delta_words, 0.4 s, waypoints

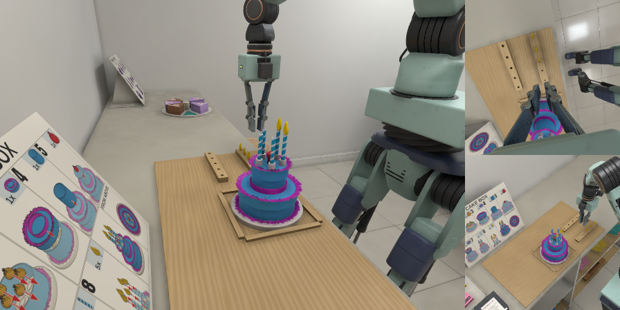R 70 222 722, 1 100 -1, 95 -1 31, 14. Base. Camera 383, 1 40 91, 100 -2 0

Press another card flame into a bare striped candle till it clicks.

R left 12 down 77 away 55 tipaway 0
